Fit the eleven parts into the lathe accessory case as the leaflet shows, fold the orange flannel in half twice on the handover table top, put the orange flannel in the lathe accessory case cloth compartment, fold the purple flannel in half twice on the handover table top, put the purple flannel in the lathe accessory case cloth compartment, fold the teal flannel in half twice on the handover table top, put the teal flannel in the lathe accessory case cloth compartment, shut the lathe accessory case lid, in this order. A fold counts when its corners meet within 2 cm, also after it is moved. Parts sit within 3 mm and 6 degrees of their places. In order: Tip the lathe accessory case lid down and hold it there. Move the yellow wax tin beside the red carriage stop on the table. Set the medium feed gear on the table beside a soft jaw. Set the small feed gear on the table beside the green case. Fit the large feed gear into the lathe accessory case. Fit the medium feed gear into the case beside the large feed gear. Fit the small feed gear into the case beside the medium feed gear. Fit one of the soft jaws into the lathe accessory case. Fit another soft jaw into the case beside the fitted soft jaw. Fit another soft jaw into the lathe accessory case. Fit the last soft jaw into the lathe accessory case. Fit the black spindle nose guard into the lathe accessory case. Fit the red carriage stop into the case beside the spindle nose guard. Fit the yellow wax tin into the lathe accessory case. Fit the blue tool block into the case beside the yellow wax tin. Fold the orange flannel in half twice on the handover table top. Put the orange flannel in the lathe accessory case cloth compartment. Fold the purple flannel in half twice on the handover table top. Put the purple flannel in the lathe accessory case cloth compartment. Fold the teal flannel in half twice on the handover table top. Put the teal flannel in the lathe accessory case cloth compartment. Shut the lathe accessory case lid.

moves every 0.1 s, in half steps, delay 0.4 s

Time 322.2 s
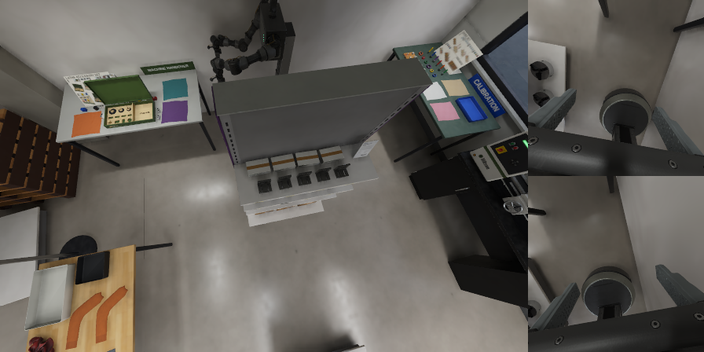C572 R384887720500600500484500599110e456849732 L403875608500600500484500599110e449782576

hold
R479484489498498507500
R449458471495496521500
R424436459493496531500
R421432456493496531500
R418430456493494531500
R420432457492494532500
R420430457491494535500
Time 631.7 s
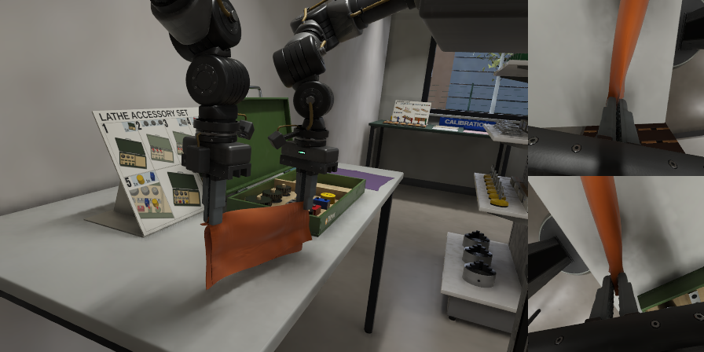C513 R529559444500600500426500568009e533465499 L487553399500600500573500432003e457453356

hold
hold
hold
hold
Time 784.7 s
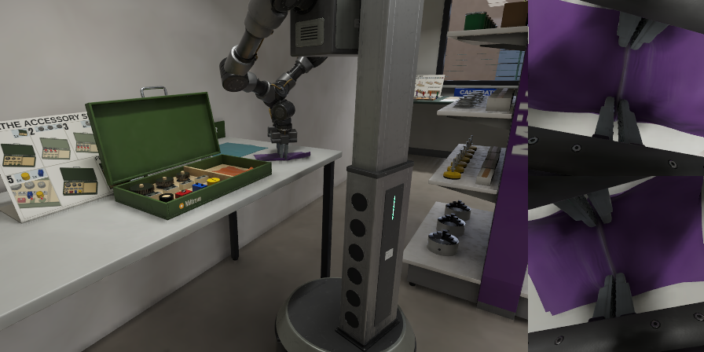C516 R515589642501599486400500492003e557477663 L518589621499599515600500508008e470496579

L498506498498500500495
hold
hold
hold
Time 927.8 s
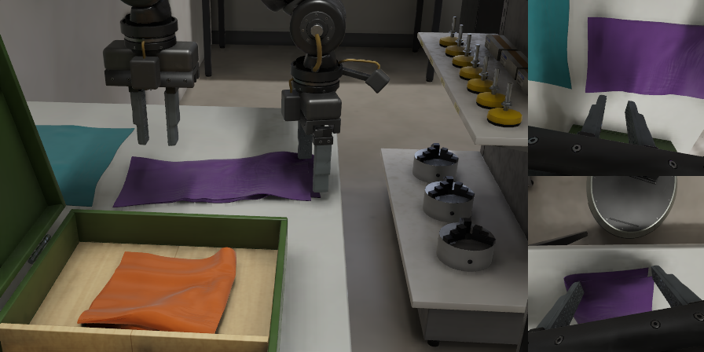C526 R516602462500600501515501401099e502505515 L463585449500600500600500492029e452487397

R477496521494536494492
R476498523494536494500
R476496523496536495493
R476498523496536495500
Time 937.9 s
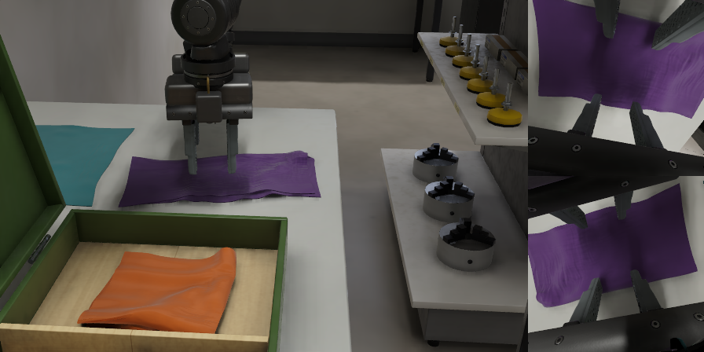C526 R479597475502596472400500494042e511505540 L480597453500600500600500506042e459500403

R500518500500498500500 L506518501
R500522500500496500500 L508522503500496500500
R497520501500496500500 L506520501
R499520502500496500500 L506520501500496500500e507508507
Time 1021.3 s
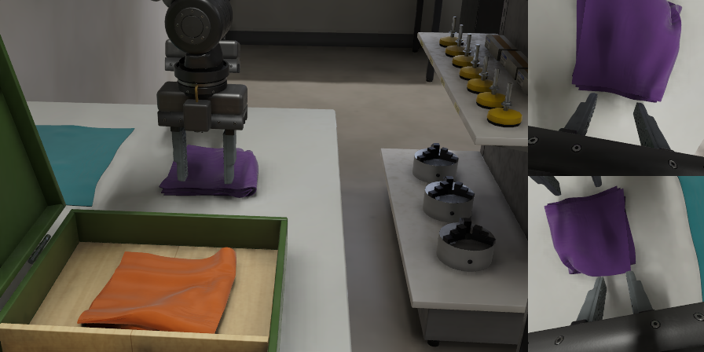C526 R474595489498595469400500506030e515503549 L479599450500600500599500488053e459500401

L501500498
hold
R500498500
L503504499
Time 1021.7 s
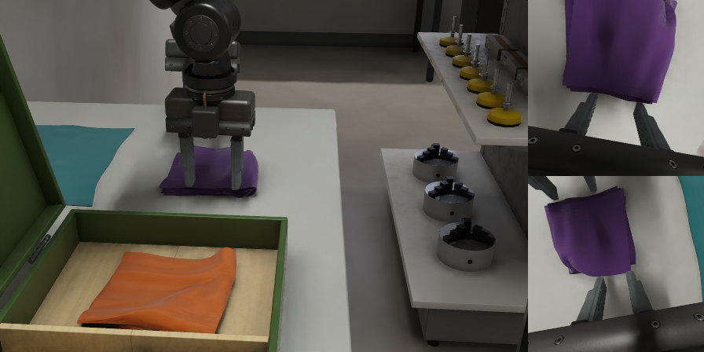C526 R474595489498595469400500506030e515503549 L481601450500600500599500488053e460501402

L503510499e502500504
L504514500501500498500
L503512499
L501510498
R500500500 L500508500500498500500
L500508500
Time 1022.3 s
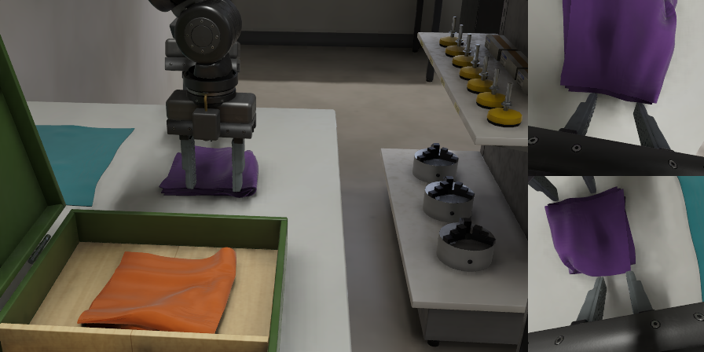C526 R474595489498595469400500506030e515503549 L481602450500600500599500488053e460502402

L502508501
L500508500
L500506500
L500506500
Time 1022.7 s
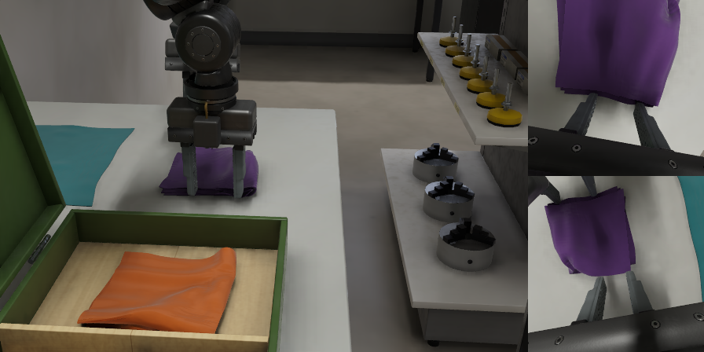C526 R474595489498595469400500506030e515503549 L481605450500600500599500488053e461503402

hold
hold
L503506499500500500504
L503506499500500500507
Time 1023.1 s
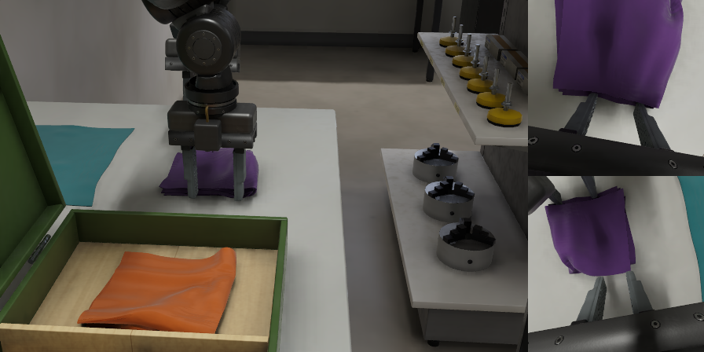C526 R474595489498595469400500506030e515503549 L482606450501600500599499489053e461503402

L506506499
hold
hold
hold
L503504499499500506497
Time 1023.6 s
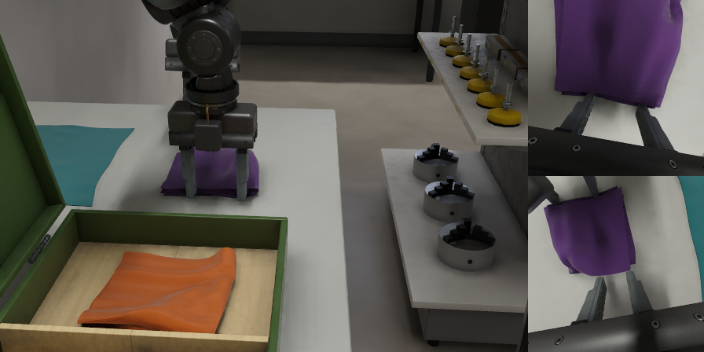C526 R474595489498595469400500506030e515503549 L482606450501600501599499489060e461503401

L503500499500500512500
L503500499501496513495
L502500497501494513490
R500500500 L505500496500492512491
L510502495499490509487
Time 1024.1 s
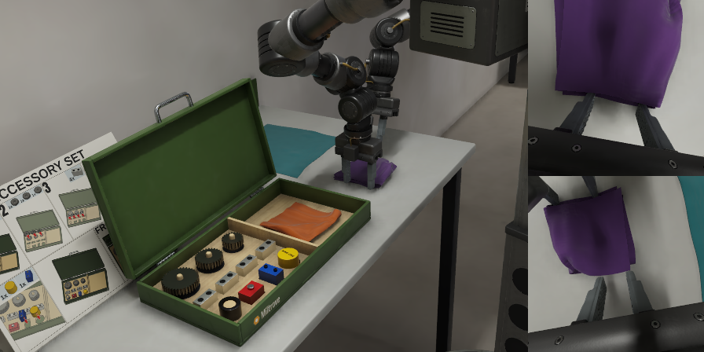C527 R557686650481595475419500558030e625594679 L544697613499600501578502437057e501595583

L510502490502492506500
L510502490502496504494
L510504492
L508504494500500498500
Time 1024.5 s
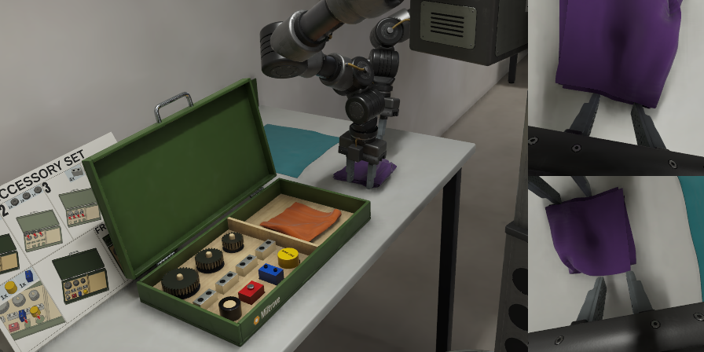C527 R557686650481595475419500558030e625594679 L544696612493600506580509441046e502596583

L506504496498502498500
L502504496496500496500
L500506498494500494500
L500508500492500490500
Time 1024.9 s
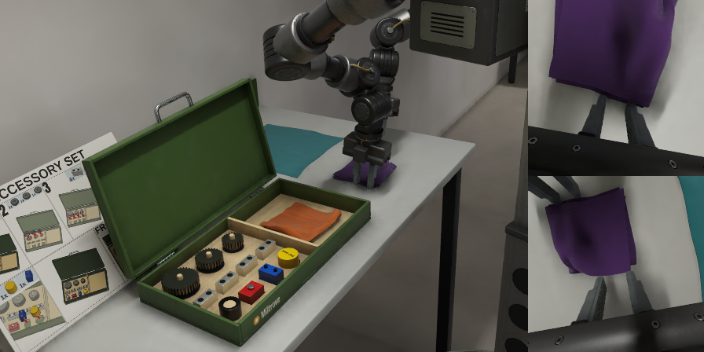C527 R557686650481595475419500558030e625594679 L546696611490599507582512444028e503597583

L500508498492500488500
L500508498492500488500
hold
hold
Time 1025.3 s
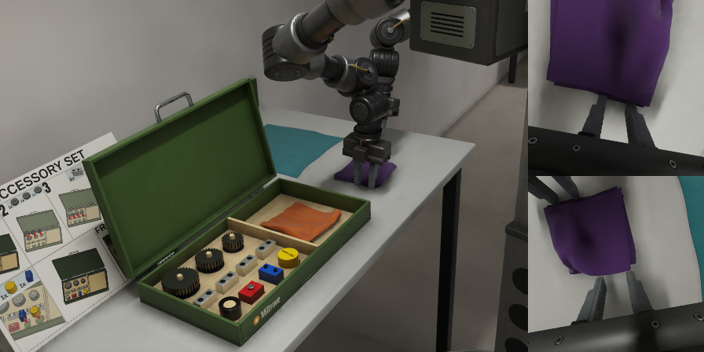C527 R558686650481595475419500558030e625594679 L547697610494600504582507443028e503597583

hold
L500506498498502500504
L502506496498502500508
L504506494
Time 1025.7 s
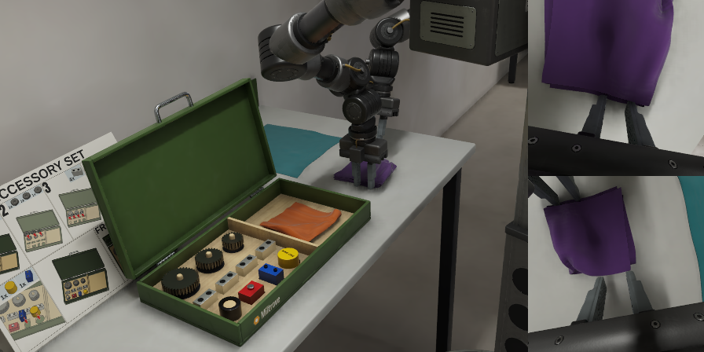C527 R557686650481595475419500558030e625594679 L547697610501600500582499443028e501597582

hold
L504506496
hold
hold
hold
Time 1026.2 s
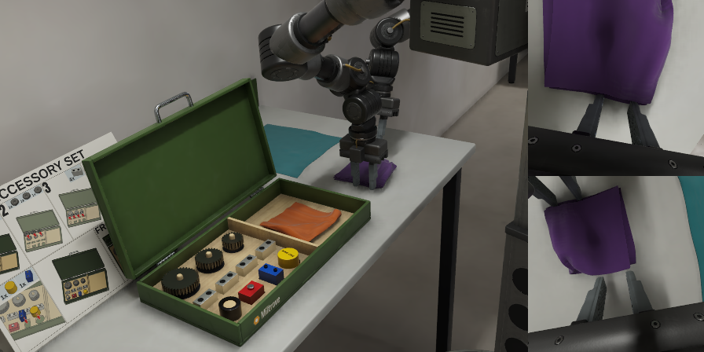C527 R557686650481595475419500558030e625594679 L547697610501600500582499443035e501597582

L502506496498502498504
L504506494496502496508
hold
L502506496
hold
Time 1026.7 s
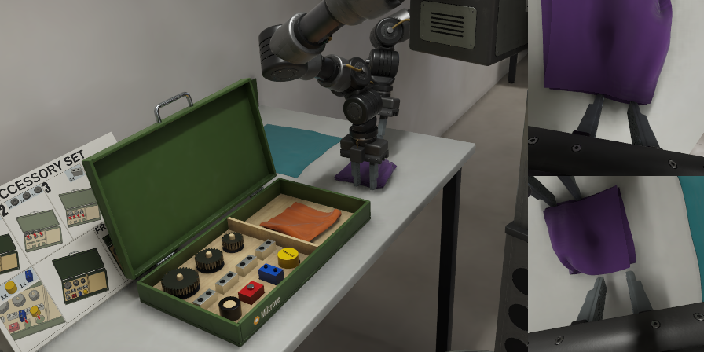C527 R557686650481595475419500558030e625594679 L547697610501600500582499443035e501597582

hold
hold
hold
L500500498e498494506
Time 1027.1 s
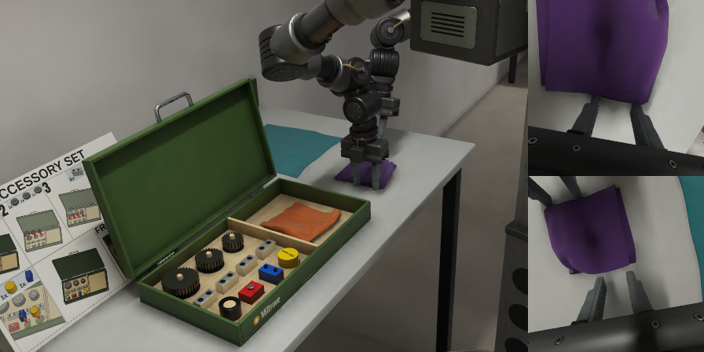C527 R558686650481595475419500558030e625594679 L548697609502600499581497442043e501597582

L498492498
R498500500 L498486498
R496500500502500498503 L496482500500500500500
R494500496502500496500 L494480502
R490502494502502496503 L490480506
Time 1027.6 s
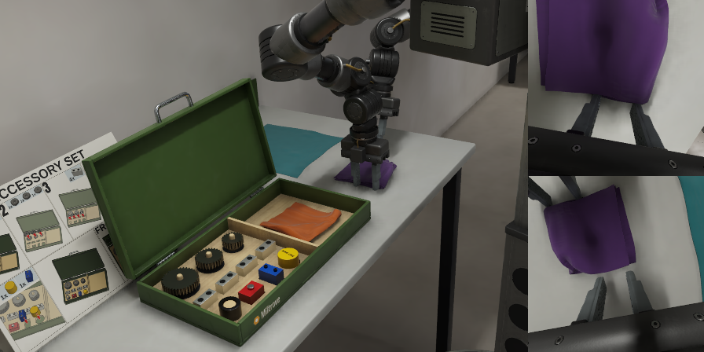C527 R558686650481595475419500558030e625594679 L548697609502600498581497442043e501597582

R486502492502502494500 L486480512
R484504494504500494503 L482482516
R482502494504500494500 L478486522498500498500
R484502494504500494500 L474490528498498498500
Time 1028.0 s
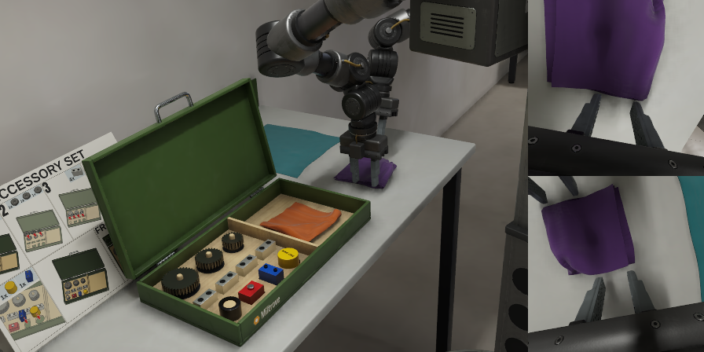C527 R557686650483595476419500559033e623594679 L547694609502600498581497442043e500595583

R484502492504502494500 L472494532
R484502494504502494505 L470496534500498498503
R484502492504500494500 L470496536500498498500
R484502494504500494503 L470496536
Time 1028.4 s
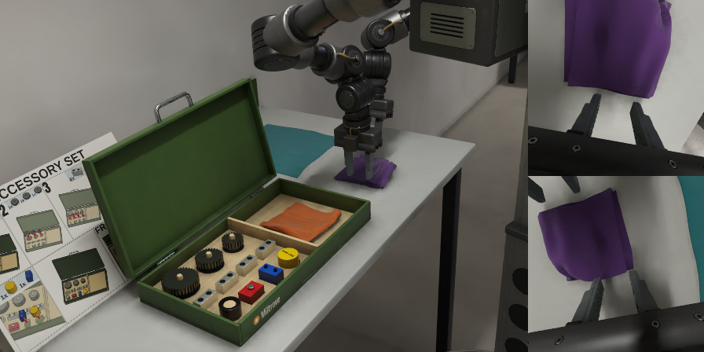C527 R554687649486597478419502559038e617594676 L544690612503600498581496442043e498591583

R484504492504500494500 L472496536498498498500
R486504492504500494500 L474496532
R492502496 L482496520500498500500
hold
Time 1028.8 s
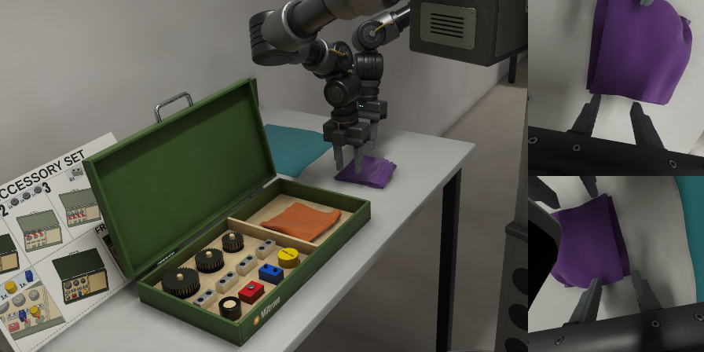C527 R550687648490598480420504560043e611594673 L538689619504600497582495443044e497589584

L500500500
hold
hold
hold
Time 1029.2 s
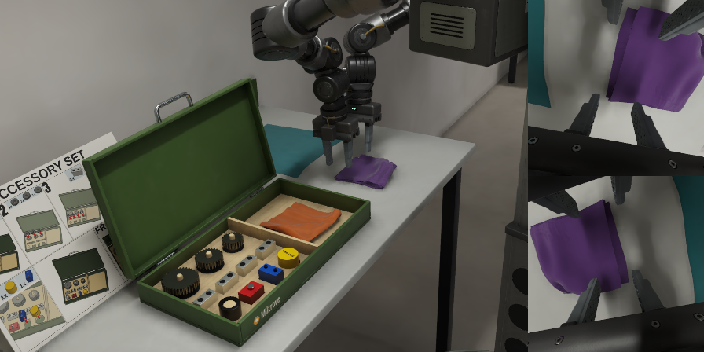C527 R548688646494598483420506560046e605593669 L532688626505600496583494444046e498587586

R496504496498496502497 L504510502500502500497
R494508494496494504500 L508520504500504500500e516506510
R494512494 L508526504
R498512498 L504524502
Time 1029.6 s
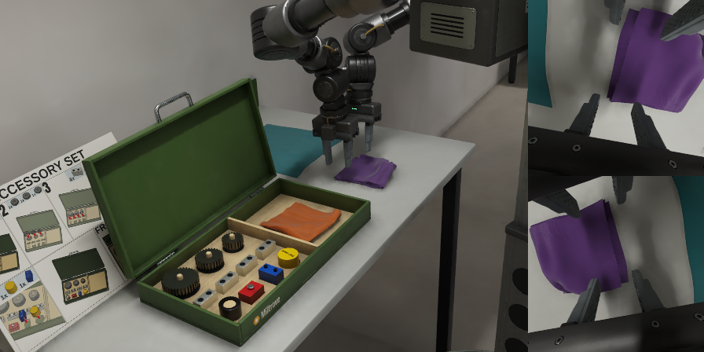C527 R548688646494598483420506560046e606593669 L532688626505600497583494444046e498587586

R500512498500498500500 L500524500
R500510498 L498522498
R500512498 L498518498
R500514500 L500514500
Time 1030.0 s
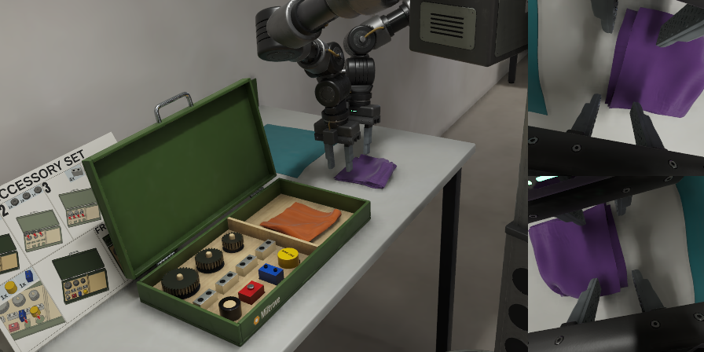C527 R547689646493598481419505558046e605594669 L533691626505600497582494443043e500588588

R500516500 L502510502
R500516502 L502508500
R502514500 L500506500
R500512500 L500506500
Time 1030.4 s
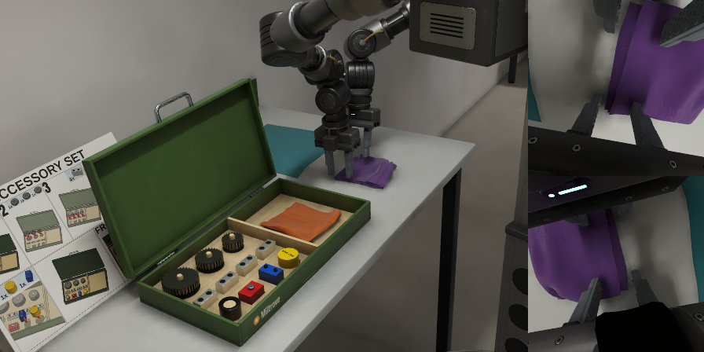C527 R547692645493598481418505557043e605595667 L533696626505600497582494443043e502591587

R500512500 L500508500
R500510500
R500508502
hold
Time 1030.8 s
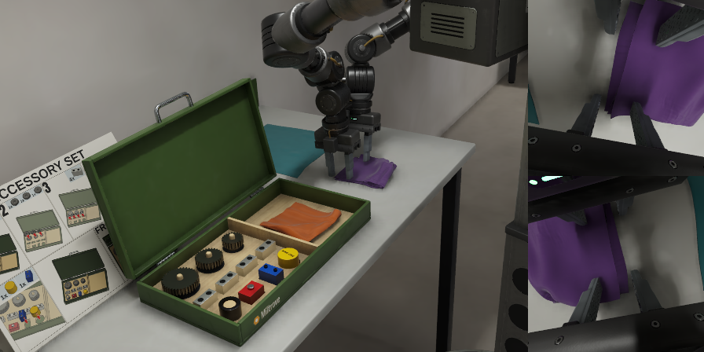C527 R547695645493598481418505557043e604596666 L533697626505600496582494443043e503592587

hold
R502504500500500500496 L502506498500500500496
R504504498500500500491 L504506498500500500491
R506504496 L506506496
